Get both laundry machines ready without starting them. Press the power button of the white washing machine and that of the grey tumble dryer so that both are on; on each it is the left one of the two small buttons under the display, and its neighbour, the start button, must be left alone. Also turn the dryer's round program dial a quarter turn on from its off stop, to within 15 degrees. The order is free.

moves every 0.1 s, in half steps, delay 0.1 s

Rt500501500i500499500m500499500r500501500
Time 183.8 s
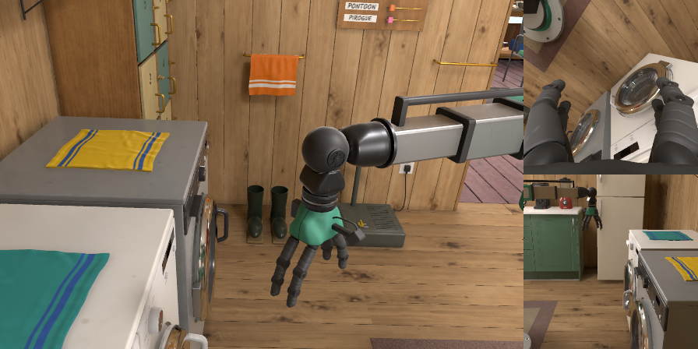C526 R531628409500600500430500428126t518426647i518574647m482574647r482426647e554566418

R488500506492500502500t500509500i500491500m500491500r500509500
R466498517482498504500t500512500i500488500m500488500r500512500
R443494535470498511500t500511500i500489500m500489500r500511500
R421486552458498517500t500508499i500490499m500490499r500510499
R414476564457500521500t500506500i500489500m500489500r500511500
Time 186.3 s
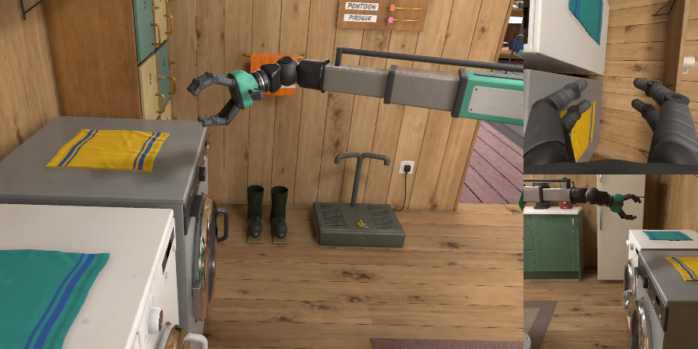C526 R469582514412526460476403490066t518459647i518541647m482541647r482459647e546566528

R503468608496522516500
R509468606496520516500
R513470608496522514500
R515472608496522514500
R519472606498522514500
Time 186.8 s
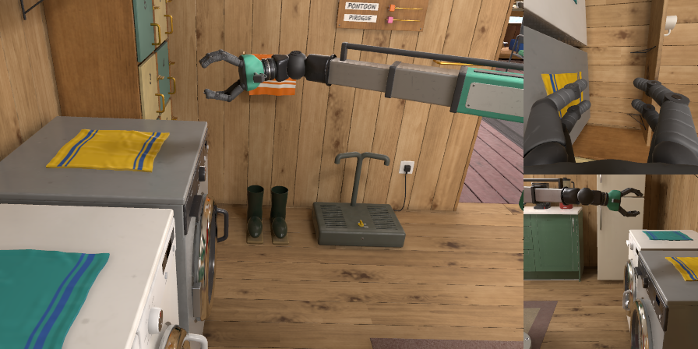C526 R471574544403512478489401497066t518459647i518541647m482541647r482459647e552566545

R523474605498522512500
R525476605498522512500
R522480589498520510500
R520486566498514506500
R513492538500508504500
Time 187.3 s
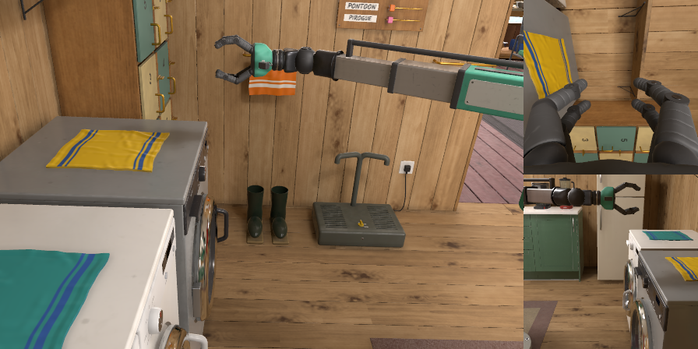C526 R476567572400501496499400500066t518459647i518541647m482541647r482459647e559566560

R504496514500504502500
hold
hold
hold
R500502500
R500508500e500506500
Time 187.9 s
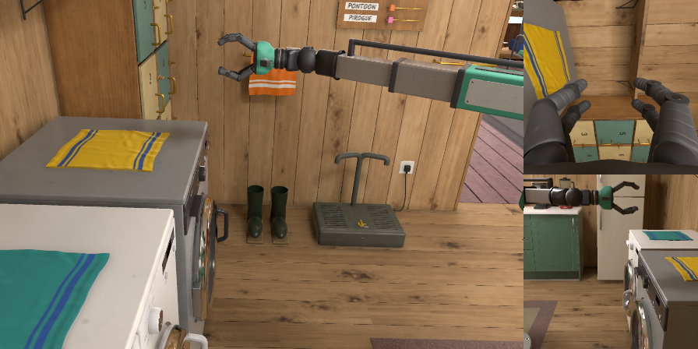C526 R478566575400500499500400500066t518459647i518541647m482541647r482459647e560566562

R500514500e500514500
R498522500e500522500
R500526500e500526500
R500534500e500534500
R500540500e500540500
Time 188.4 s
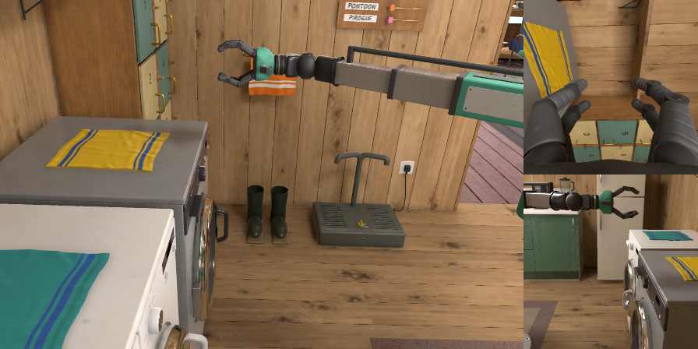C526 R478572575400500499500400500066t518459647i518541647m482541647r482459647e560571562

R500546500e500542500
R500550500e500542500
R500556500e500544500
R500554500e500544500
R500550500e500544500
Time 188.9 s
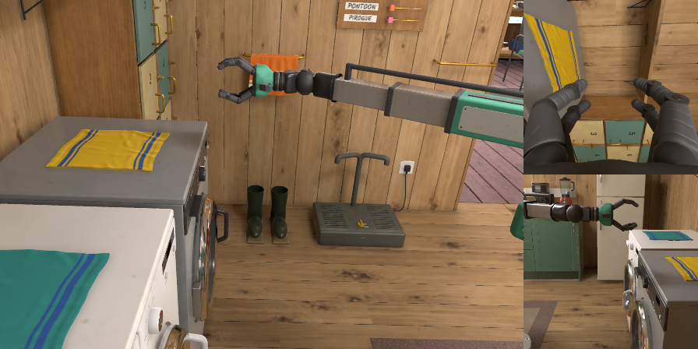C526 R478585575400502499498400500066t518459647i518541647m482541647r482459647e560583562

R500548500e500542500
R500548500e500542500
R500550500e500542500
R500550500e500544500
R500548500e500542500
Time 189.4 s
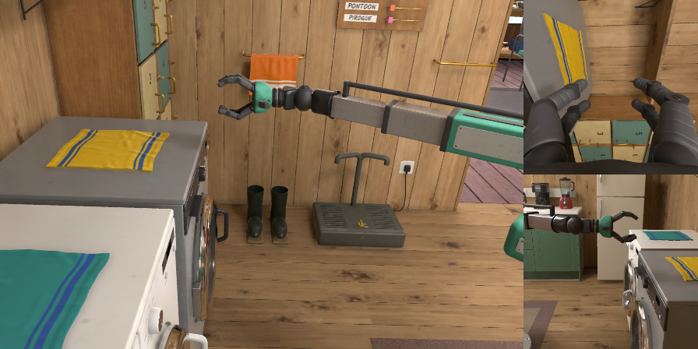C526 R478598575400502499498400500066t518459647i518541647m482541647r482459647e560595562

R500548500e500544500
R500550500e500544500
R500550500e500544500
R500550500e500544500
R500548500e500544500
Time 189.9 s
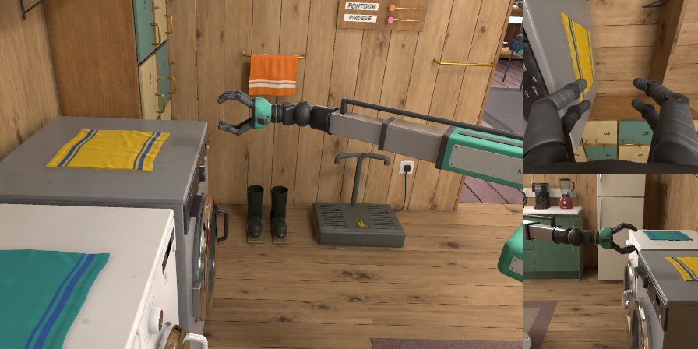C526 R478610575400502499498400500066t518459647i518541647m482541647r482459647e560608562

R500548500e500542500
R500550500e500544500
R500550500e500544500
R500550500e500544500
R500550500e500544500
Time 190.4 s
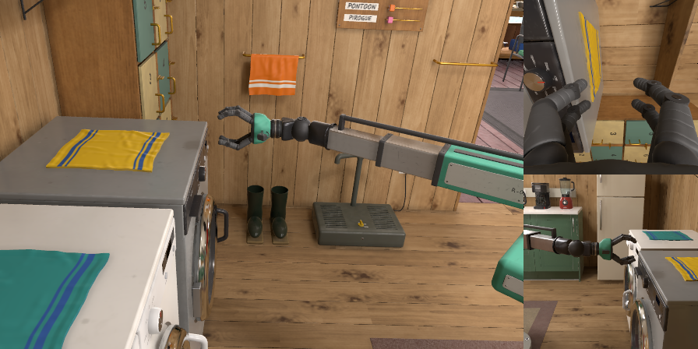C526 R478623575400502499498400500066t518459647i518541647m482541647r482459647e560620562

R500548500e500542500
R500548500e500544500
R500548500e500544500
R500546500e500544500
R500548500e500544500
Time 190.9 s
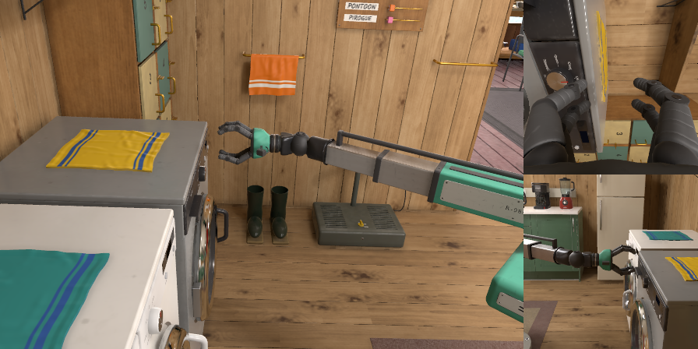C526 R478635575400502499498400500066t518459647i518541647m482541647r482459647e560633562

R500550500e500544500
R500550500e500544500
R500550500e500544500
R500550500e500544500
R500548500e500542500
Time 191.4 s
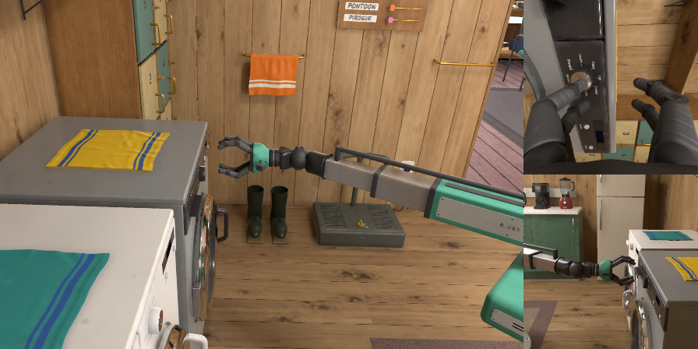C526 R478648575400502499498400500066t518459647i518541647m482541647r482459647e560645562

R500548500e500544500
R500546500e500544500
R500542500e500544500
R500536500e500542500
R500530500e500534500
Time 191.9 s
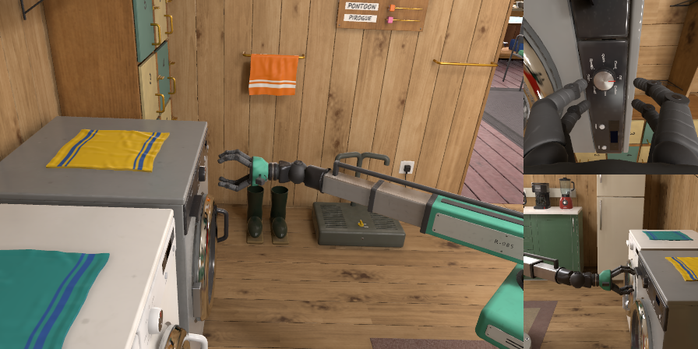C526 R478658575400501499499400500066t518459647i518541647m482541647r482459647e560658562

R500520500e500522500
R500512500e500512500
hold
hold
hold
hold
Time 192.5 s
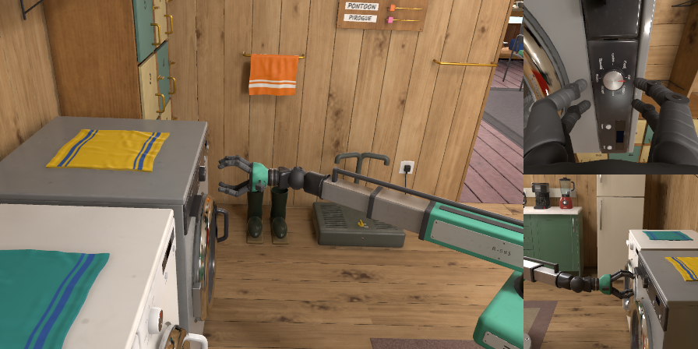C526 R478663575400500499500400500066t518459647i518541647m482541647r482459647e560663562

R478496499500500502500t500505500i500495500m500495500r500505500
R458490497500500506500
R452492497t500505500i500495500m500495500r500505500
R456496499t500505500i500495500m500495500r500505500
R462500501t500505500i500495500m500495500r500505500
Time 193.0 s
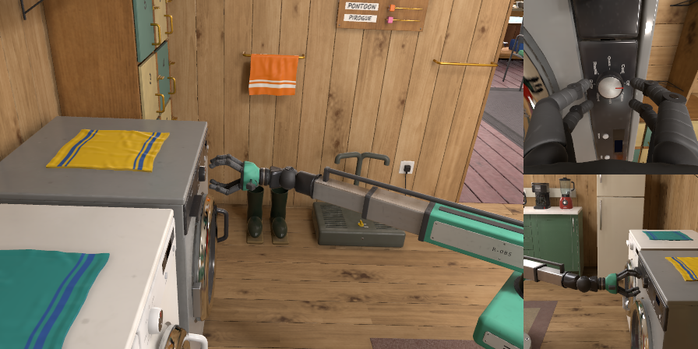C526 R469662574400497499503400500056t518464647i518536647m482536647r482464647e553663562

R470500501t500505500i500495500m500495500r500505500
R480500498t500505500i500495500m500495500r500505500
R488500498t500505500i500495500m500495500r500505500
R494500500t500506500i500495500m500495500r500505500
Rt500506500i500495500m500495500r500505500
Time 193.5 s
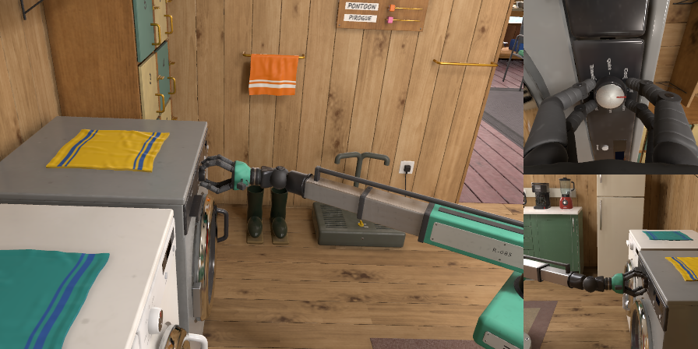C526 R463662574400497499503400500041t518472647i518529647m482529647r482471647e546663563

Rt500501500i500495500m500495500r500505500
R500500500498500500500i500495500m500495500r500505500
R500500500482500500500i500494500m500494500r500501500
R500500500462500499500t500508498i500492498m500492498r500509498
R500500500438498500500t500520493i500476490m500476490r500526490
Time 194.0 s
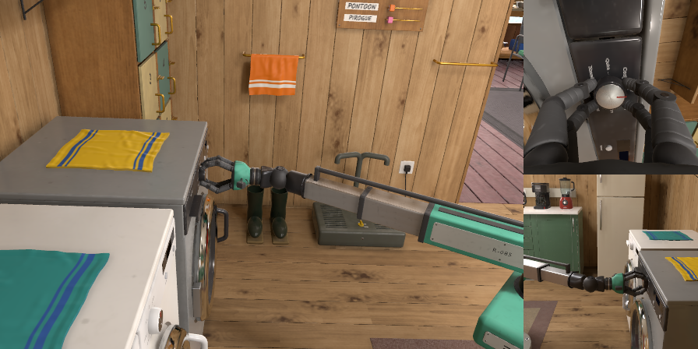C526 R463662574400498499502400510035t518473647i518524647m482524647r482474647e546663563

R500500500418498500500t500530487i500462480m500462480r500540480
R500500500406498500500t500531486i500459477m500459477r500543477
R502500500398496499500r500542477
R502500500398496501500
R502498500402498500500
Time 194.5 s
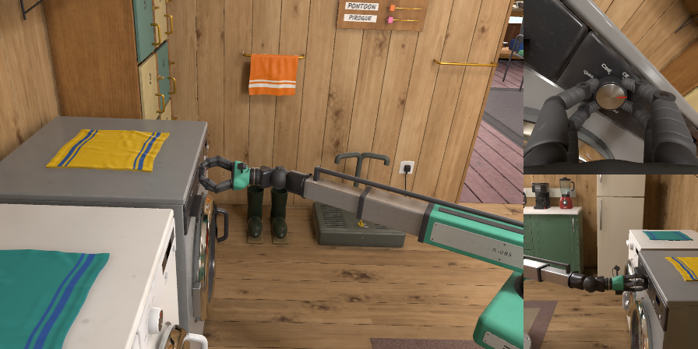C526 R463662575400498498500441580029t519477646i518522646m482522646r482477646e546663563

R502498498418498500500
R502498500438498500500
R502498500460498501500
R502498500476498501500
R502498500488498500500
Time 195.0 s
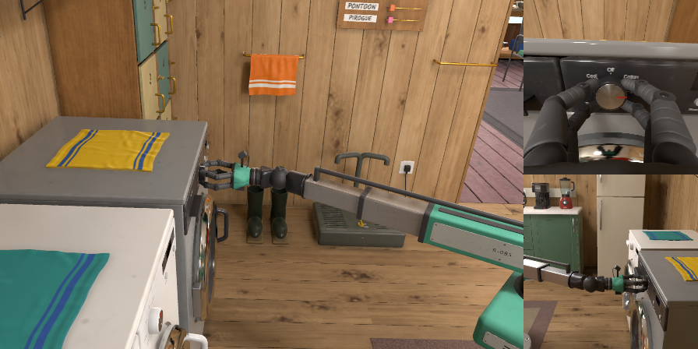C526 R463662574400498499499497600029t519477646i518522646m482522646r482477646e546663563

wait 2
Rt499523491i500468485m500469486r500532485
R504498500t500508498i500488497m500488497r500512497
R508498500t500499500i500501500m500501500r500499500
R512498500t500498500i500502500m500502500r500498500
R520498500t500497500i500503500m500503500r500498500
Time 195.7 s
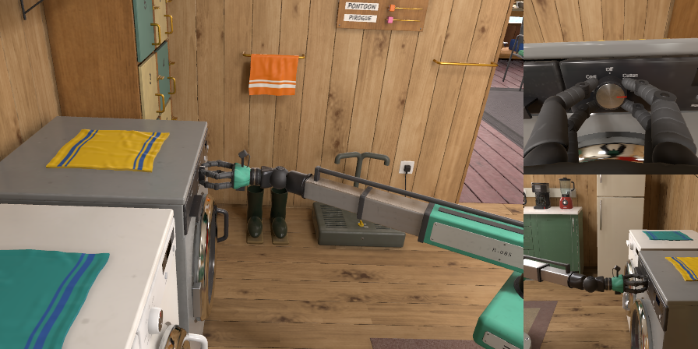C526 R463662574400498499499500600033t520475647i518524647m482524647r482475647e546663563

R530498501t500496500i500503500m500503500r500497500
R534500511t499489500i500512500m500512500r500488500
R533500525t499486500i500515500m500515500r500485500
R521500553r500488500
R512500580
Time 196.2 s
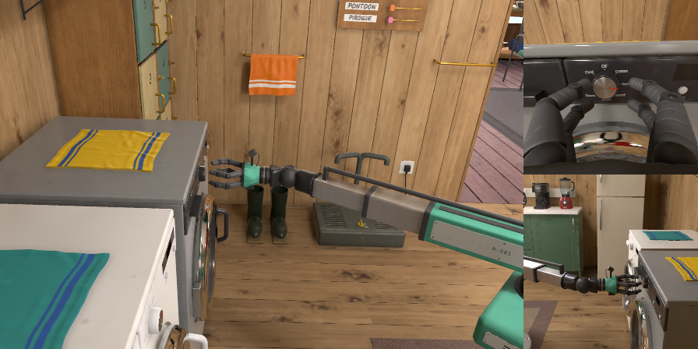C526 R471662578400498498498500600058t519462647i518537647m482536647r482463647e553663565

R502504592500500498500m500503500
R498508594500500496500
R498512594500500494500
R498512588500500494500
R498512570500502494500
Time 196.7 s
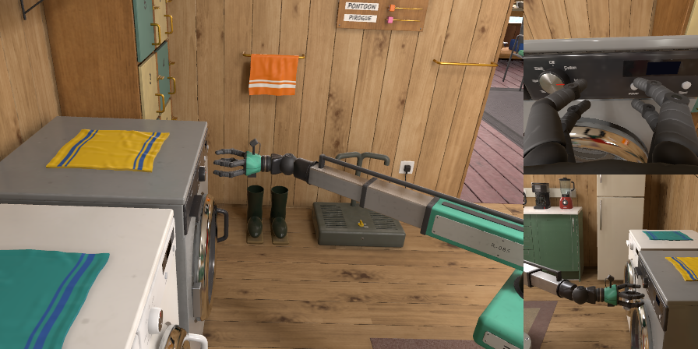C526 R472664604400501498498500600066t519459647i518541647m482540647r482459647e553663587

R497510550
R499506526500500498500
hold
hold
hold
Rt500501500
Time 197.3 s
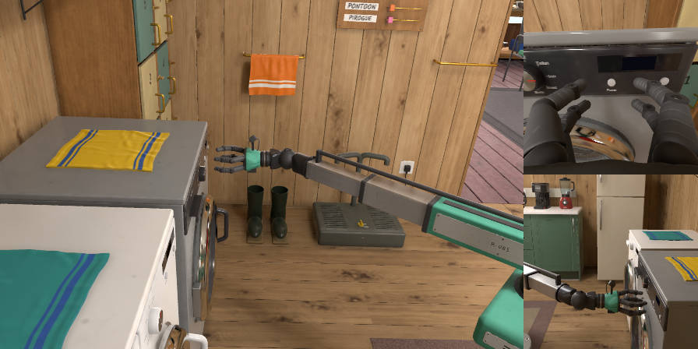C526 R471666613400504499499500600066t519459647i518541647m482541647r482459647e552663598

Rt500512503i500496503m500495503r500504503
Rt500535504i500486507m500486507r500513506
Rt500555498i500475508m500475508r500524508
Rt500566483i500473506m500474506r500525506
Ri500481502m500481502r500522502
Rt500525486i500489500m500490500r500511500
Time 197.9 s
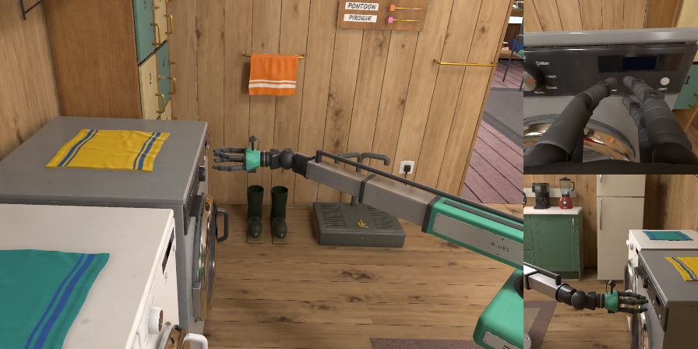C526 R471666613400504499499500600000t519513647i518523656m482522656r482476656e552663598

Rt500516490i500485499m500492499r500506500
Rt498508494i500482496m500493496r500505497
Rt493500498i500473484m500492485r500508486
Rt487486501i500476466m500497467r500506467
Rt484483500i500483457m500505459r500497458
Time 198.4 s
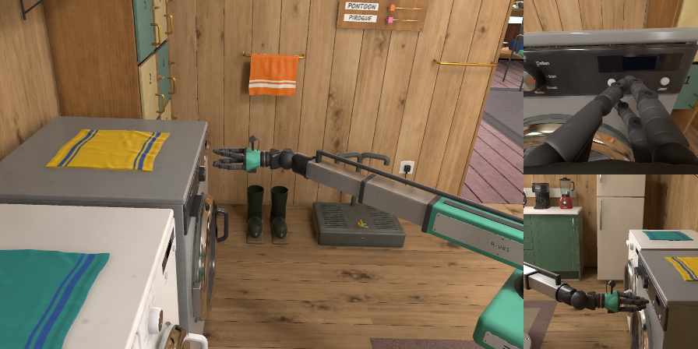C526 R471666613400504499499500600000t517519646i518526656m482506651r482493652e552663598

Rt489482502i500489460m500505467r500495466
Rt497493499i500501478m500503485r500497483
Rt498495499i500505493m500504497r500496497
Rt498497500i500502498m500502497r500498497
R496500500t498498501
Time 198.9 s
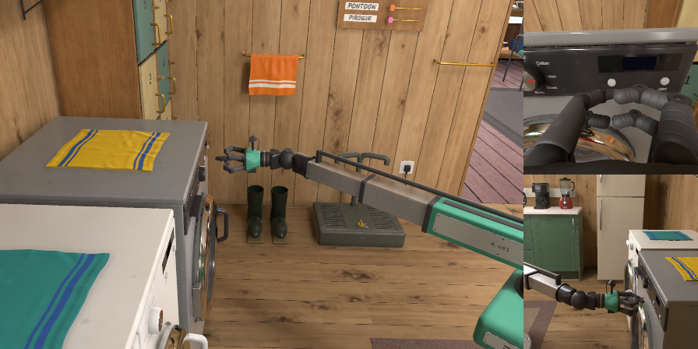C526 R471666613400504499499500600000t502501645i518512610m482510611r482490611e552663598

R482500500t500501500i500499499
R468500499i500499499
R462502499
R466502499t500500501i500499499
R476500501
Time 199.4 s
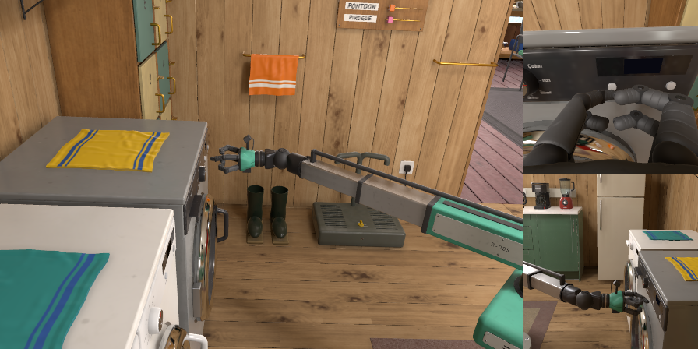C526 R465666613400504499499500600000t501500646i518512609m482511608r482489608e546663598

R484500500
hold
R494502500
Rt500499501
hold
R496502502
R510502502
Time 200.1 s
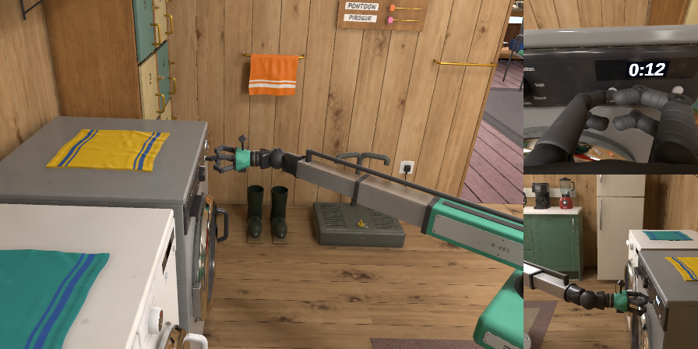C526 R462665612400504499499500600000t500501646i518511609m482511608r482489608e543663598

R528502497t500498501
R535498471
R533496441502498502500t501500500
R534494417502496504500t500501500
R538494405
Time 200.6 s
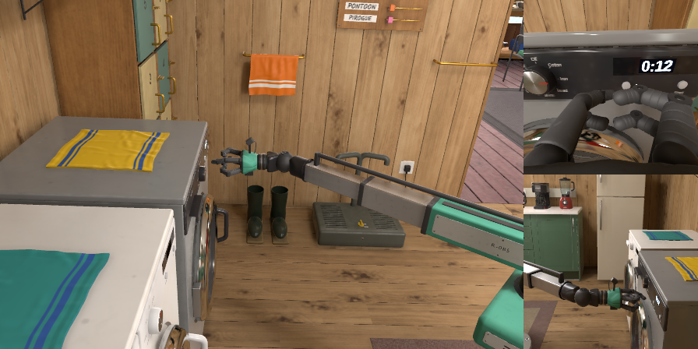C526 R469665606400503498498500600000t500499647i518511609m482511608r482489608e550663592

R537492397500498504500
R531492395500498504500
R523494395500498504500
R515494394500498504500
R507494392
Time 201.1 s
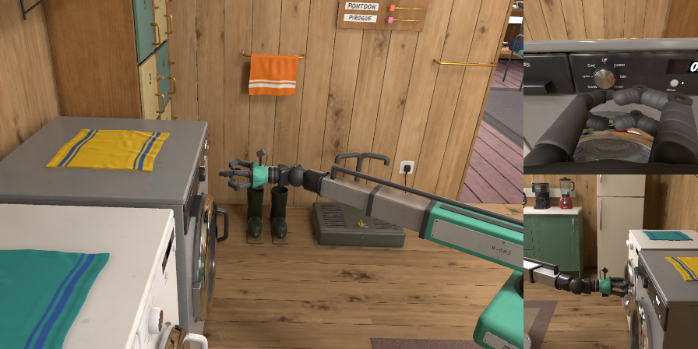C526 R478663578400500496496499600000t500500647i518511609m482511608r482489608e560663567

R503494392
R501496392500500502500
R501496392500500504500
R499498390
R501496390
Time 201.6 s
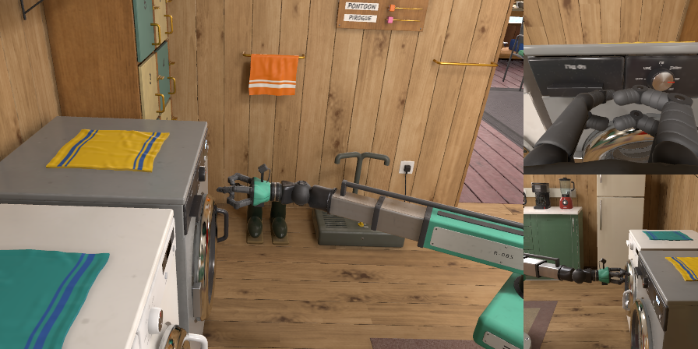C526 R479662545400497496496499600000t500500647i518511609m482511608r482489608e563663540

R501498392
R501500392500500500500
R499500390
R499500390500502500500
R495502392
